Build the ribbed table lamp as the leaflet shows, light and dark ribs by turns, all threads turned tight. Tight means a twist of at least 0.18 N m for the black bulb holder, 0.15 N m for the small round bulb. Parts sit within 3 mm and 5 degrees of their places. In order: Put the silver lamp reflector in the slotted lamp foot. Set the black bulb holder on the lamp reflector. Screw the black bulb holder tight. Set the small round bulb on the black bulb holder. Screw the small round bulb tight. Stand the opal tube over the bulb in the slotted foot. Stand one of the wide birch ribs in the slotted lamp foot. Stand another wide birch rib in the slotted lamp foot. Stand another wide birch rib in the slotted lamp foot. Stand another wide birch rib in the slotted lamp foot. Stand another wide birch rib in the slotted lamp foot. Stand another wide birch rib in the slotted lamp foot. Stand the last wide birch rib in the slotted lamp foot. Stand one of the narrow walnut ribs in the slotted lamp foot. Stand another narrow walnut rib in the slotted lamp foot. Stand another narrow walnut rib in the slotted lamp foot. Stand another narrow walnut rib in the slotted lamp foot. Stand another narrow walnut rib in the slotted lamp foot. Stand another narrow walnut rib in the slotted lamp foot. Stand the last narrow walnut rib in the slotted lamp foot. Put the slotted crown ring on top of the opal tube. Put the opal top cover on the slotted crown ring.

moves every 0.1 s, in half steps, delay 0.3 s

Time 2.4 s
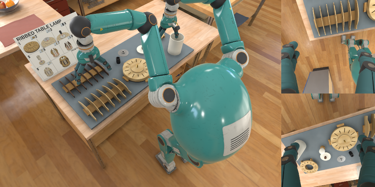C554 R540658455500600500413500450126t500425646i512574647m488574647e606617485 L453653385500600499586500551126t500575645i512426647m488426647e511616427

hold
R500494500e494506505 L500494500e493506504
R501482499e484512512 L501482499e480510511
R500468497501500501500e480506514 L501470499501500501500e474504511
R500456497e483494508 L500456497e477490505
R503444497e483484500 L502446496e479480498
R501446499e487478495 L501448499503500500500e485476495
R500456497e492474494 L501456499e492474494
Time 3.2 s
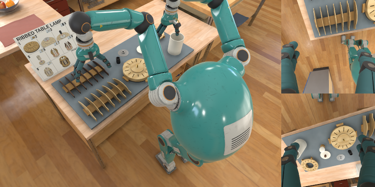C554 R541651455499600501413500450126t500425646i512574647m488574647e602618487 L453645384499600500586500551126t500575645i512426647m488426647e506616429

R501460499503500500500e496472493 L501460499e495472494
R501456499e499468490 L501458499e497470491
R500458497e500468489 L500458500e502470490
R499462499e502470487 L500460500e506468489
R500464500e503472486 L500462500e510462485
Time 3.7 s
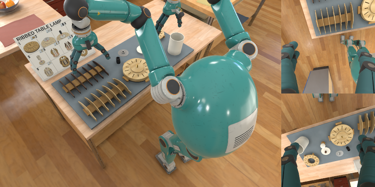C554 R541637454499600502413500450126t500425646i512574647m488574647e600610485 L453632384499600501586500551126t500575645i512426647m488426647e504608427

R501470501e505478487 L500470500e512468486
R499478501e502488487 L500478503e512478489
R496484504497500500500e502492484 L497482506497500500500e516478485
R496498507496500498500e505498487 L496494507496500498500e514488489
R496508507e502506496 L496506507
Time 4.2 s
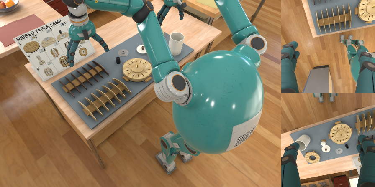C554 R541628454499600502413500450126t500425646i512574647m488574647e601603481 L453623384499600501586500551126t500575645i512426647m488426647e506600423

hold
hold
hold
R504500504498504504500t500501500i500499500m500499500 L495494494496502504500t500499500i500501500m500501500
R509530547485526522500t500509500i500491500m500491500e575510539 L449492490471510522500t500491500i500509500m500509500e503514509
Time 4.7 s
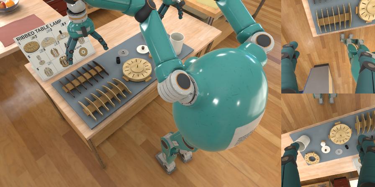C554 R540628456500600500413500450126t500425646i512574647m488574647e601604480 L452623385500600499586500551126t500575645i512426647m488426647e508599422

R513558592472550537500t500512500i500488500m500488500e635532565 L403486490446520542500t500488500i500512500m500512500e501544521
R525568614471560539500t500511500i500489500m500489500e641556559 L388480501432526550500t500489500i500511500m500511500e496578531
R535566613477558530500t500508499i500490499m500490499e625566542 L389478508424530553500t500491500i500511500m500511500e499602534
R540560606483552514500t500507500i500489500m500489500e598552523 L400478517421532550500t500493500i500511500m500511500e510618534
R542560603487548501500t500506500i500489500m500489500 L419480527417532546500t500494500i500511500m500511500e518632527
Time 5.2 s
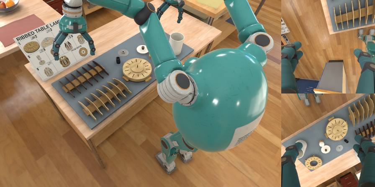C554 R543639472476596488405474481109t500436646i512562647m488562647e624611491 L434620383474591467587537533110t500564646i512437647m488437647e507608426

R548558603492544488500t500506500i500488500m500488500 L437486544414534543500t500494500i500511500m500511500e526644519
R554556603493540481500t500507500i500489500m500489500 L455490554414534540500t500494500i500511500m500511500
R557558601494540479500t500507500i500489500m500489500 L470500559413532539500t500493500i500511500m500511500
R561554599494540479500t500508500i500488500m500488500 L480504557413532539500t500492500i500511500m500511500
R562554598496540482500t500509500i500488500m500488500 L490510559411530537500t500491500i500512500m500512500
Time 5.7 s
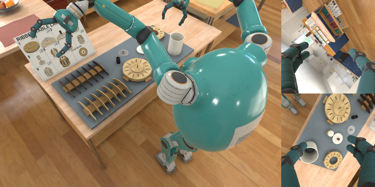C554 R556656501472595490407476528084t500446646i512547647m488547647e642621494 L413614391430528434562569462085t500554646i512453647m488453647e512644432

R561554596498540486500t500509500i500488500m500488500 L500514558411530537500t500491500i500512500m500512500e522648436
R561556596499542487500t500509500i500489500m500489500 L506516555411530537500t500491500i500512500m500512500e509638417
R564556597502544487500t500509500i500495500m500495500 L511514553411528540500t500491500i500513500m500513500e487630394
R564556594505544487500t500512500i500496500m500496500 L516516551411530540500t500489500i500513500m500513500e465622370
R565558592503542486500t500512500 L518520549413532539500t500488500i500513500m500513500e441608344
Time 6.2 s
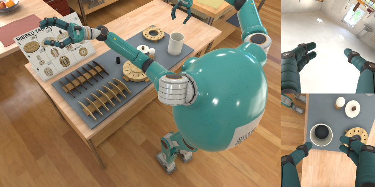C554 R576673531485599494425493566052t500459646i512529647m488529647e645626494 L411615409419449472521518404053t500541646i512471647m488471647e518685418

R570554588503542483500t500503499i500495499m500495499 L523522550414532540500t500487500i500506500m500506500e416584318
R570546580503540480500t500503500i500499500m500499500 L525522550415532539500t500487499i500505499m500505499e394546295
R545530548503526486500t500506499i500495499m500495499 L528526547416532536500t500486499e387504290
R515508516t500502500i500501500m500501500 L533528546416534533500t500494498i500507498m500507498e389464305
Rt500503500 L537532542413534533500t500496500i500501500m500501500
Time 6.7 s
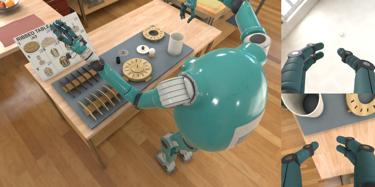C554 R595688554499600499456501590039t500469646i512525647m488525647e641632495 L417620425444431546501444417023t500523646i512484647m488484647e501709375

L543534539410534533500t500494498i500505499m500505499
L547536535410534533500t500500501i500498501m500498501
L550536527410534533500t500497499i500502499m500502499
L556538516411532534500t500500501i500498501m500498501
L559542507411532537500
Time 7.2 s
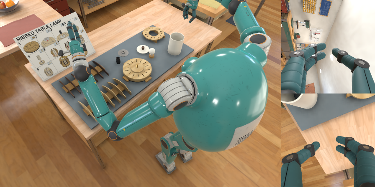C554 R595688555500600500457500590035t500473645i512526646m488526646e640632495 L429631437483483597509402484011t500516645i512487646m488487646e474689333

L564548498413534539500t500500501i500498501m500498501
L568554488415536539500
L571560477421538539500
L572566468424542539500
L567568464427542531500
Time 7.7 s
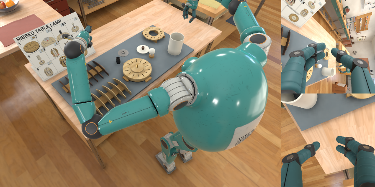C554 R595688555500600500457500590035t500473645i512526646m488526646e640632495 L448646437505559581549428550012t500515645i512486647m488486647e460651326

L562564461430534519500
L553556466439526514500
L530530482466514508500
hold
L501500499500502500500
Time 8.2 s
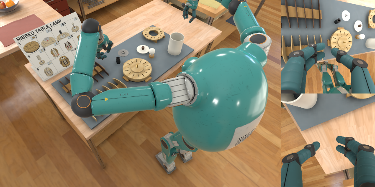C554 R595688555500600500457500590035t500473645i512526646m488526646e640632495 L463663426506595532577476559013t500515646i512486647m488486647e456634338

hold
L499500501500500500500
L499500501
hold
B500502504
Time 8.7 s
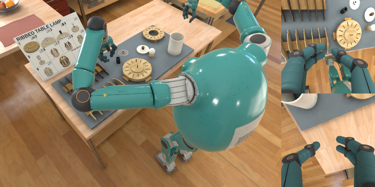C554 R595688555500600500457500590035t500473645i512526646m488526646e640632495 L464664425505596527578479558013t500515646i512486647m488486647e455634340

B501507512
B502513522
L496502498 B503519532
B504525541
B504529549
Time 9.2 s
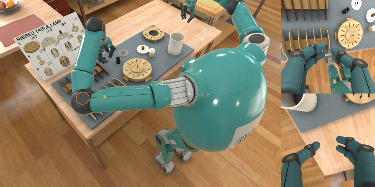C554 R584688553500600500453500588035t500473645i512526646m488526646e633632496 L459664418504596528575479562013t500515646i512486647m488486647e454634334

B504532554
B504534557
B504534558
B504534558
B503532555
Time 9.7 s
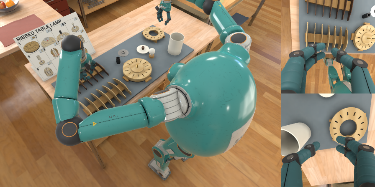C554 R538688543500600500438500578035t500473645i512526646m488526646e594632494 L439664387499596528563479575013t500515646i512486647m488486647e450634302

B503529550
B503526544
B503521537
B503516527
B502510517
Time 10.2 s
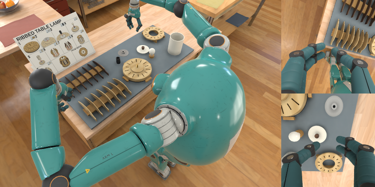C554 R487688519500600500422500563035t500473645i512526646m488526646e555632485 L424664345493596527545479586013t500515646i512486647m488486647e452634267

hold
hold
hold
hold
hold
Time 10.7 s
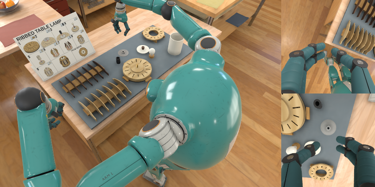C554 R478688513500600500420500560035t500473645i512526646m488526646e545632481 L422664337492596527542479588013t500515646i512486647m488486647e454634258

hold
hold
hold
E492501
E471505
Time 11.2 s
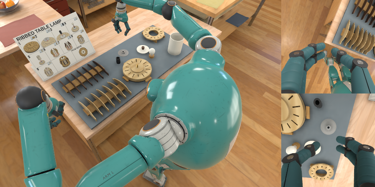C554 R478688513500600500420500560035t500473645i512526646m488526646e545632481 L422664337492596527542479588013t500515646i512486647m488486647e454634258

E439511
E406517
E379522
E365525
E366525
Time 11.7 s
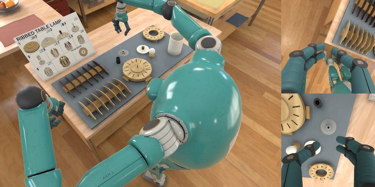C554 R478688513500600500420500560035t500473645i512526646m488526646e545632481 L422664337492596527542479588013t500515646i512486647m488486647e454634258

E381522
E407517
E443510
hold
hold
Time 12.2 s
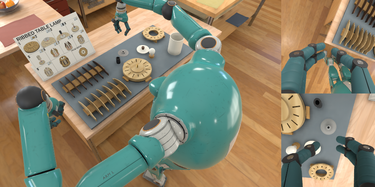C554 R478688513500600500420500560035t500473645i512526646m488526646e545632481 L422664337492596527542479588013t500515646i512486647m488486647e454634258

hold
hold
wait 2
R497550501
R494600500
R494622500
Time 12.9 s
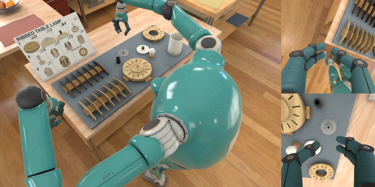C554 R478688513500600500420500560035t500473645i512526646m488526646e545632481 L422664337492596527542479588013t500515646i512486647m488486647e454634258

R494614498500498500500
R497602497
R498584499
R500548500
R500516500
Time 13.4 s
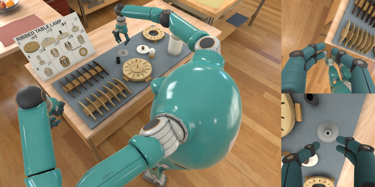C554 R477717513501600500419501559035t500473645i512526646m488526646e541647478 L422664337492596527542479588013t500515646i512486647m488486647e454634258

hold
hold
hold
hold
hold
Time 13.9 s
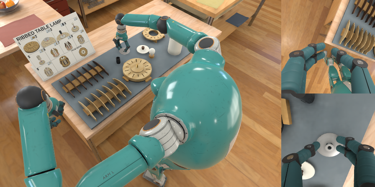C554 R476723513500600500419500559035t500473645i512526646m488526646e540651477 L422664337492596527542479588013t500515646i512486647m488486647e454634258

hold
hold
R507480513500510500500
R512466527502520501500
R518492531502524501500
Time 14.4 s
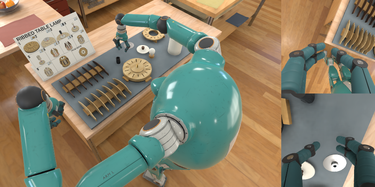C554 R476723513500600500419500559035t500473645i512526646m488526646e540651477 L422664337492596527542479588013t500515646i512486647m488486647e454634258

R519528525500522500500
R510528514500514500500
R501508504
hold
hold
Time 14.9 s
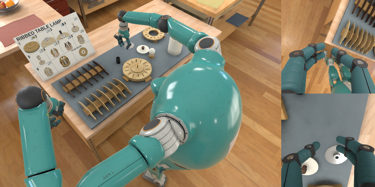C554 R481723519500600500431500572035t500473645i512526646m488526646e541651478 L422664337492596527542479588013t500515646i512486647m488486647e454635258

R521478521501512503500e524478518
R544454541503528503500
R566440538500544500500
R571444520494550498500
R548464509496534499500
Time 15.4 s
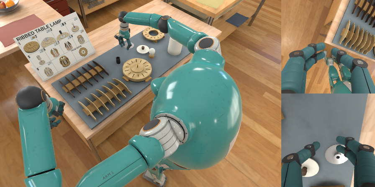C554 R483720522499600502436498577035t500473645i512526646m488526646e546647481 L422664337492596527542479588013t500515646i512486647m488486647e454634258

R516488501
hold
hold
B501500500
B509498501
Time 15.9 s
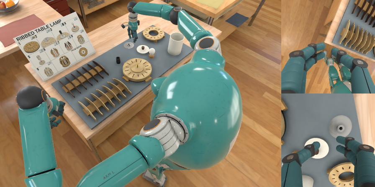C554 R495710526500600501460500592035t500473645i512526646m488526646e557642486 L422664337492596527542479588013t500515646i512486647m488486647e454634258

B520495504
R494506505498500499500 B526494505
B521495504
R500500500
hold
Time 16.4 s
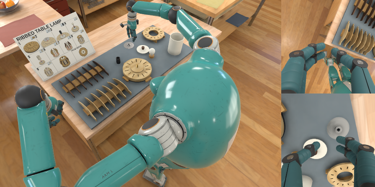C554 R488710531500600500459500591035t500473645i512526646m488526646e550642491 L417664341491596527541479589013t500515646i512486647m488486647e450634262

hold
hold
hold
hold
hold
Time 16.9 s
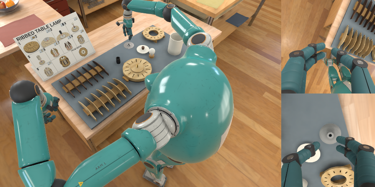C554 R487710532500600500459500591035t500473645i512526646m488526646e548642492 L416663342491596527541479589013t500515646i512486647m488486647e449634263

hold
hold
R499502502
R501512503
R503540509
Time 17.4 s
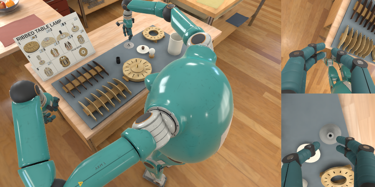C554 R486710532500600500459500591035t500473645i512526646m488526646e548642492 L416664342492596527541479589013t500515646i512486647m488486647e449634263

R503560511501502498500
R502560507
R501542504
R500520500
hold
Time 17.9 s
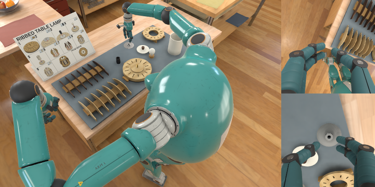C554 R487720534501600500460501592035t500473645i512526646m488526646e545648491 L416664342492596527541479589013t500515646i512486647m488486647e449634263

R500500500
hold
R500506500
R500520500499500502500
R500528500t500505500i500495500m500495500
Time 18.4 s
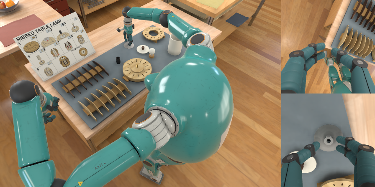C554 R487724534501600500460500592035t500473645i512526646m488526646e544650490 L416664342492596527541479589013t500515646i512486647m488486647e449634263

R502520501
R500510500t500505500
Rt500505500i500495500m500495500
Rt500505500i500496500m500496500
Rt500505500i500496500m500496500
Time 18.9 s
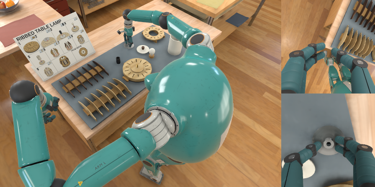C554 R487729534500600500460500592026t500478645i512522646m488522646e543652489 L416664343492596527541479589013t500515646i512486647m488486647e449634263

Rt500505500i500495500m500495500
Rt500505500
Rt500500499i500495500m500498500
Rt500504498i500498499m500498499
Rt500509497i500495498m500494498
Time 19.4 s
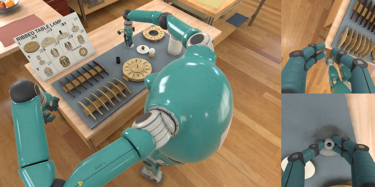C554 R487729534500600500460500592015t500484646i512516647m488517647e543652489 L416664342492596527541479589013t500515646i512486647m488486647e449634263

R500498500t500513495i500493497m500492497
R501484498t500511496
R501452498500498500500t500511496i500492497m500491497
R500432481500488500500m500490497
R503438440497468497500i500491497e546454521
R510452404496450494500t500511495m500490496e551458519
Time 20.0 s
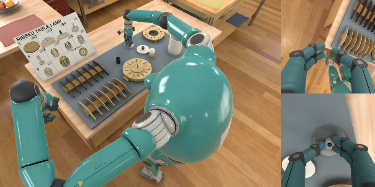C554 R487724534500600500459500591013t500485645i512515646m488516646e545650491 L416664343492596527541479589013t500515646i512486647m488486647e449634263

R520468389496442494500t500512495e554468516
R527472385495442496500m500490496e551472512
R534478383494444498500
R532470384496444501500
R533468382496446501500
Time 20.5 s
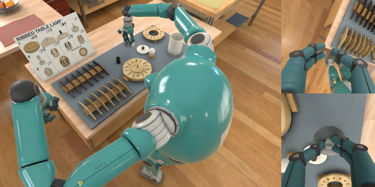C554 R490712512504600499428503569012t500486645i512515646m488516646e559639495 L416664342492596527541479589013t500515646i512486647m488486647e449635263

R534472383497446503500
R537484382498444506500
R536502392500450506500
R524528426501466504500
R513540462499482502500e496512501
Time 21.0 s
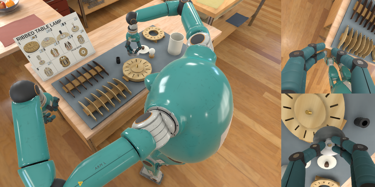C554 R499704480503600499403503523012t500486645i512515646m488516646e569634496 L416664342492596527541479589013t500515646i512486647m488486647e449634263

R505526485498492499500
hold
hold
hold
R500506500499500497500 L500500500
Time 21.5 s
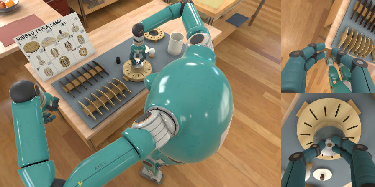C554 R503710466500600500400500500012t500486645i512515646m488516646e569636497 L416664343492596527541479589013t500515646i512486647m488486647e448634263

R498510499499500496500
R498512499499500496500
R500512500501500498500
R502512501
R500510500
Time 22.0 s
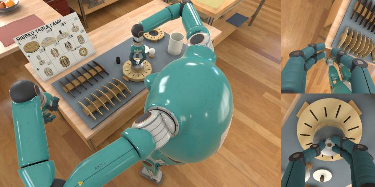C554 R503712466502600499400502500012t500486645i512515646m488516646e567637496 L416664342492596527541479589013t500515646i512486647m488486647e449634263

R500506500
hold
hold
R500508500
R500516500
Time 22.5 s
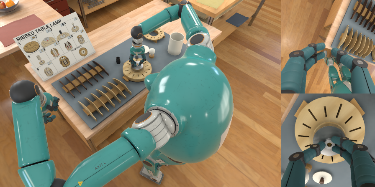C554 R503714466503600500400503500012t500486645i512515646m488516646e567638496 L416664342492596527541479589013t500515646i512486647m488486647e449634263

R500518500
R500516500t500509496i500493497m500492497
R500512500t500503499i500498499m500497499
Rt500499500i500501500m500501500
Rt500498500i500502500m500502500
